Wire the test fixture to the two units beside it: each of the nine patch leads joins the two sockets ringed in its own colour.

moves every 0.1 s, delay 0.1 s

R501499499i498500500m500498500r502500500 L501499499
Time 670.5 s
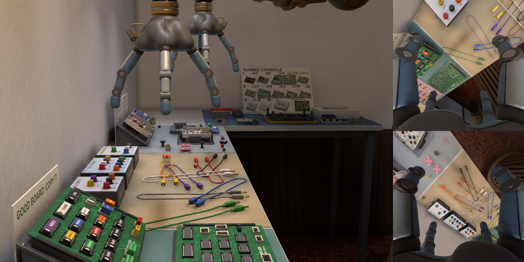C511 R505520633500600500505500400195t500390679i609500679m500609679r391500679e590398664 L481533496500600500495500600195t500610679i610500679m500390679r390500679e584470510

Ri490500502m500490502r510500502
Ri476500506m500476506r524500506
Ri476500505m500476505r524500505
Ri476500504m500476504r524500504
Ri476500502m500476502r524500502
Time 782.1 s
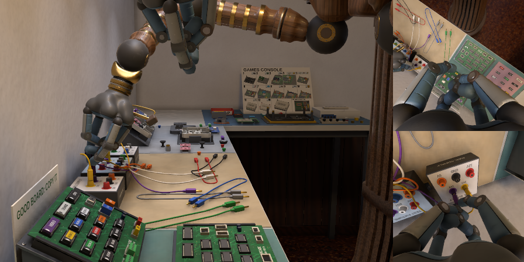C511 R433573525465591478424458451000t500519650i511501675m500477609r490500674e494471632 L495509451520593531597486480000t500480649i520500679m500524608r480500679e573467385

Rt500507491i481499486 Lt500494493
R501499501t500506492
Rt500506493 Lt500494494
Lt500494495
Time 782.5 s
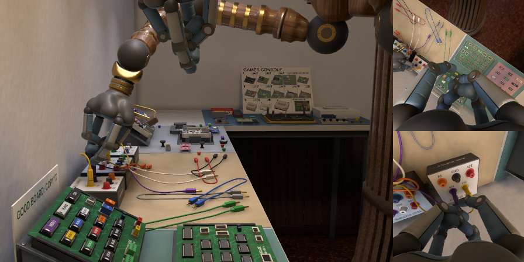C511 R433573526465591478424458451000t500520649i510501675m500476608r490500674e494471632 L495509451520593531597486480000t500480650i520500679m500524608r480500679e573467385

Lt500494494
hold
Lt500493491
Lt500493491
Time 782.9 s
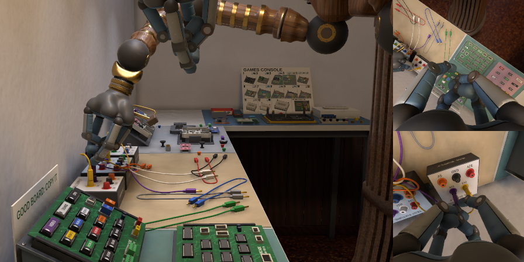C511 R433573526465591478424458451000t500520648i510501675m500476609r490500674e494471632 L495509451520593531597486480000t500480649i520500679m500524608r480500679e573467385

hold
Lt500494492
R502498501 Lt500494493
hold
Lt500494494
Lt500494495
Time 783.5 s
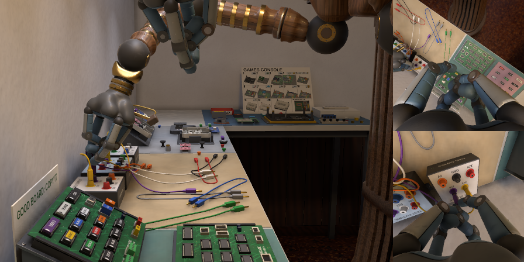C511 R433573526465591478424458451000t500520649i510501675m500476608r490500674e494471632 L495509451520593531597486480000t500480650i520500679m500525608r480500679e573467385

Lt500494494
R502502501
R502508501 Lt500493491
R503514502 Lt500493491
R503519502
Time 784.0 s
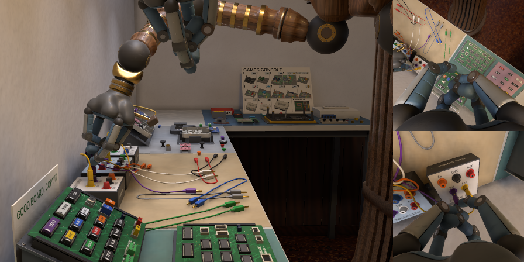C511 R433574526464591478424458451000t500520649i510503674m500476609r490503674e494472632 L495509451520593531597486480000t500480649i520500679m500524608r480500679e573467385

R503523503t500507492e497514497 Lt500494492
R503524502e497513496 Lt500494493
R502527502t500506493e496516494
R502530502 Lt500494494
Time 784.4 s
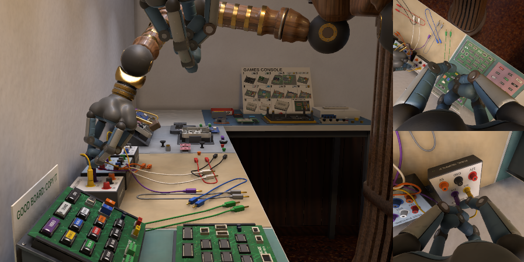C511 R434576526463590477424456451000t500520648i510508672m500476608r489508672e494473633 L496509451520593531597486479000t500480649i520500679m500524608r480500679e572467385

R501530501t500506494 Lt500494495
R500530501 Lt500494494
R499523500
R498512499 Lt500493491
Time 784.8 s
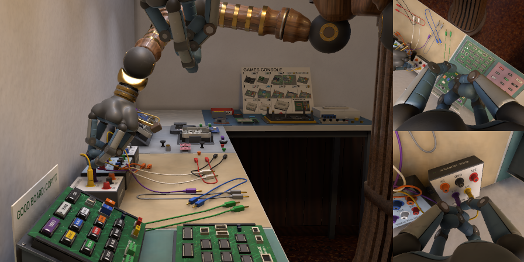C511 R435577526462589477425455452000t500520648i510510672m500476608r489510671e494474633 L496509451520593531597486479000t500481651i520500679m500524608r480500679e572468385

R498503499e499501495 Lt500493491
R499497499e500496496
R500496499t500506492 Lt500494492
R502497500i481497488r519499488 Lt500494493
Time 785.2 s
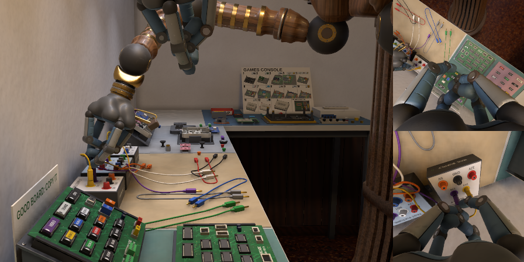C511 R433575526464591478424458451000t500520649i510502674m500477609r490501673e494472632 L494510450521593531597485480000t500480649i520500679m500524608r480500679e572468385

Ri481500487r520502487
Lt500494494
R502499501t500506494 Lt500494495
Ri510499501r490499501 Lt500494494
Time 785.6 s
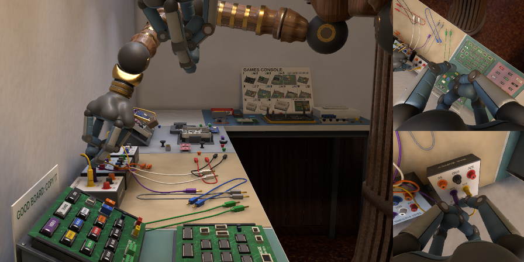C511 R433575526465591478424458451000t500520648i510502674m500476608r490502673e494472632 L495509451520593531597486480000t500480650i520500679m500525608r480500679e573467385

Rt500506495
Ri510498500r490498500 Lt500493491
Ri511499501r489499501 Lt500493491
Rt500507492i504499503r495500504
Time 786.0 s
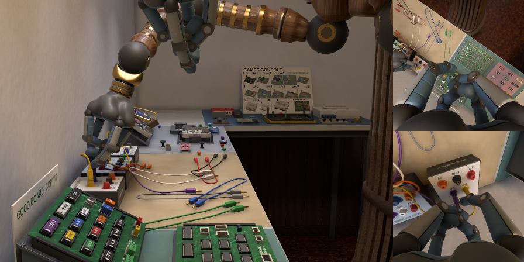C511 R434575525465591478424458451000t500519650i519501674m500477609r482500673e494472632 L495509451520593531597486480000t500480649i520500679m500524608r480500679e573467385

Rt500507490i500500503r500500503 Lt500494492
Rt500507491i495500502r504500502 Lt500494493
Ri497500502r502500503
Lt500494494
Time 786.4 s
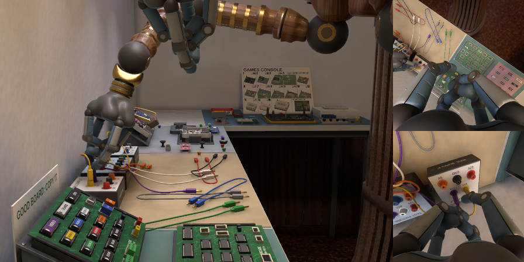C511 R434575526465591478424458451000t500520648i520500677m500476608r481500676e494472632 L495509451520593531597486480000t500480649i520500679m500524608r480500679e573467385

Rt500506494 Lt500494495
Rt500506494 Lt500494494
Rt500506494
Rt500506494 Lt500493491
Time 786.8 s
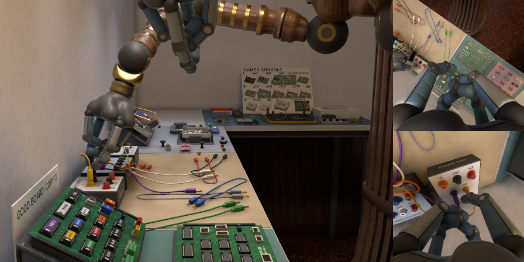C511 R434575526465591478424458451000t500520650i520500679m500476608r481500679e494472632 L495509451520593531597486480000t500481651i520500679m500524608r480500679e573467385

Lt500493491
R502499502t500507491 L501500503
R508495505 L500507510499499498500t500494492
R515489510501500498500 L499514518497499497500t500494493
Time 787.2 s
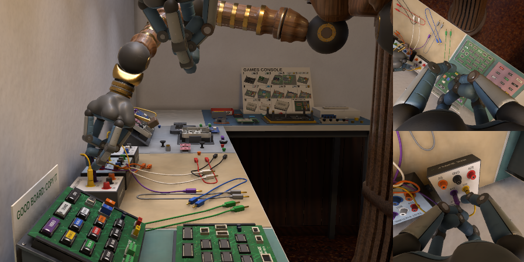C511 R434574526465591478424458451000t500520649i520500679m500477609r481500679e495471633 L495510451521593531597485480000t500480649i520500679m500524608r480500679e571468385

R520481516503500494500 L498521527496499496500
R524475520505500491500t500506493e507480507 L496527534495498495500t500494494e470500512
R523474529505500492500e510478515 L496531537495498495500t500494495
R520475537504500493500t500506494e513482525 L496531538495498495500t500494494
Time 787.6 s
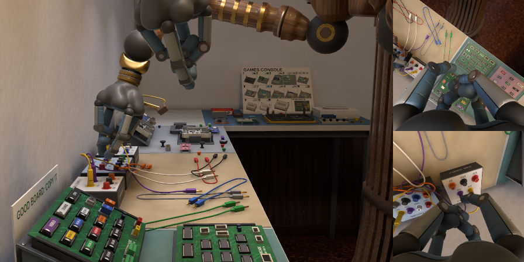C511 R443566533473595482420467449000t500520649i520500679m500476608r481500679e499462640 L493521463527593526596477483000t500480650i520500679m500525607r480500679e560468390

R518478543503500494500t500506494e514490532 L496531538495498494500
R516479544502500494500t500506494e514504540 L496531539495498494500t500493491
R515479545501500495500e516506541 L496532539495498494500t500493490
R515480545501501495500t500507491e520498538 L495532538495498494500t500494491
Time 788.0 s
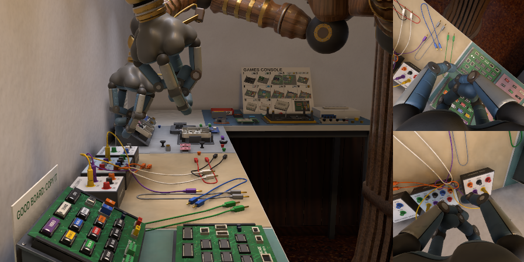C511 R451556552480597486418476448000t500519650i520500679m500477609r481500679e506460657 L492535480536591519593466488000t500480649i520500679m500524608r480500679e543471399

R516479545501501496500t500507491e522495535 L495531538496498494500
R516479545501500496500e521508539 L496531538496499494500t500494493
R515480545501500496500e522510538 L496531539496499494500t500494494
R515481546501501496500t500506493e525501533 L496531540496499494500t500494495
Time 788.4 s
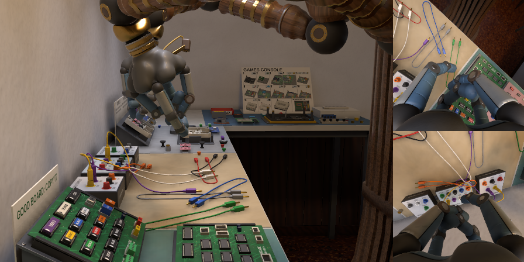C511 R457548569485598487417480448000t500520649i520500679m500476608r481500679e514459670 L490548494544589514590457492000t500480648i520500679m500524608r480500679e531475409

R515481545501501496500e527496530 L496531539496499494500t500494495
R515480545500500496500t500506494e528496528 L495530538496499494500
R515480545500500496500t500506494e529497527 L495530539496499494500
R515480545501501496500t500506494e529496524 L496530539496499494500t500493491
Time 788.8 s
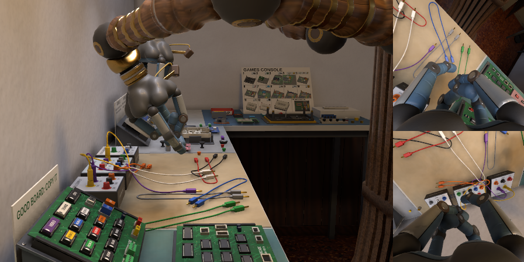C511 R464540589490599487415484449000t500520650i520500679m500476608r481500679e528457685 L488562512553584509585447497000t500481651i520500679m500524608r480500679e515484426

R515480545501501496500e530495522 L496531538497499494500
R515480544501500496500t500507491e529500522 L496532537497499494500
R515480544501500496500t500507491e525516524 L496533534497499494500
R514481544500501497500e525519523 L497532530498500495500t500494493
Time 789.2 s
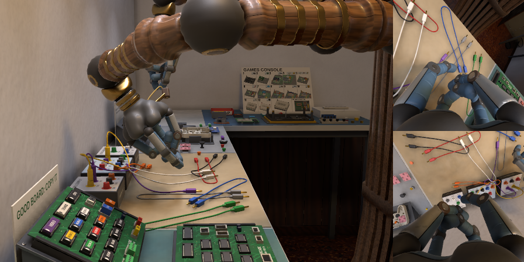C511 R470532609494599487414489449000t500520650i520500679m500477609r481500679e543456696 L486576529562578505578438502000t500480649i520500679m500524608r480500679e504495445

R514482544500501497500e527507518 L498529521499500497500
R515480544501501496500t500506493e527497513 L499523511499500499500t500494494
R516480543501501496500e526497511 L501514503t500494494
R515480543501500497500t500506494e526499511 L501505500t500494494
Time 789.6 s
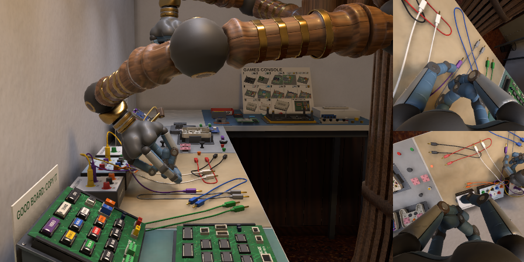C511 R477522631499599487413493451000t500520649i520500679m500476608r481500679e561459707 L485590539568574502574432504000t500480650i520500679m500524607r480500679e500506460

R514480544501500497500t500506494e524499509
R514481544500501497500t500506494e523498507 Lt500493491
R514482542500501497500e521498506
R513482540501501497500t500507491e518497504
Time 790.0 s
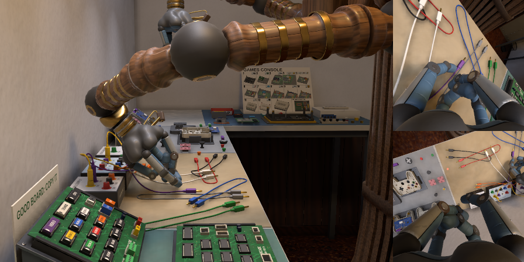C511 R484514651503599487413496451000t500519650i520500679m500477609r481500679e574458711 L485590540567574502574433504000t500480649i520500679m500524608r480500679e500506460

R512484537501501497500e514498503 L501500499
R511486532501500497500e511498502 Lt500494493
R507491518e504498500
R503496505t500506493 Lt500494494
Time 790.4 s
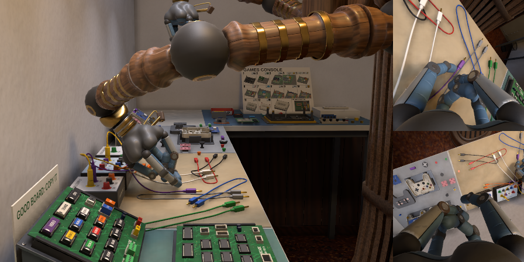C511 R489508666507599487412500452000t500520649i520500679m500476608r481500679e581457712 L484590540567574503574433504000t500480649i520500679m500524607r480500679e500506460

Lt500494494
Rt500506494 Lt500494494
Rt500506494
Rt500506494 Lt500493491
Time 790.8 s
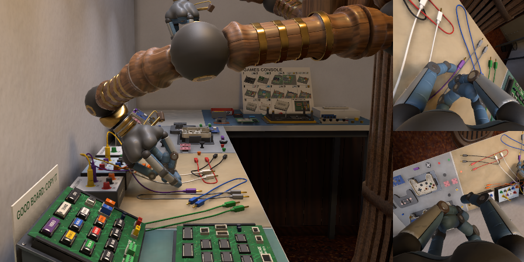C511 R489508667507599487412500452000t500520650i520500679m500476608r481500679e580457712 L484590539567574503574433504000t500481650i520500679m500524608r480500679e500506460

R501499498 L501499499
R501500497t500507491 L501499498
hold
R502499498 Lt500494493
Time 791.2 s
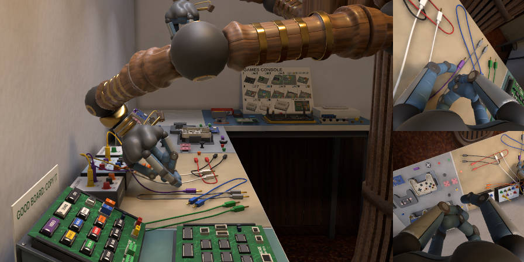C511 R489508666507599488412500452000t500520649i520500679m500477608r481500679e580457712 L484590539567574503574433504000t500480649i520500679m500524608r480500679e500506460

hold
Rt500506493 Lt500494494
L506501499501500498500t500494494
Rt500506494 L515503498501501495500t500494494
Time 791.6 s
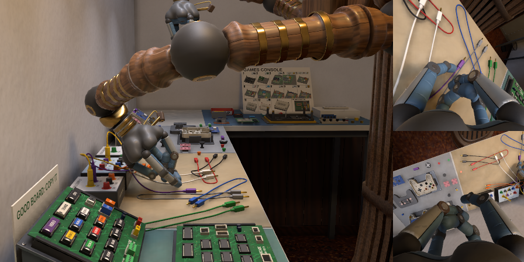C511 R489508666507599488412500452000t500520649i520500679m500476608r481500679e580457712 L485590539567574503574433503000t500480650i520500679m500525607r480500679e500506460

Rt500506494 L520506498501502493500
Rt500506494 L518509498500502494500t500493491
L512509498500501496500
R501499499t500507491 L506508499
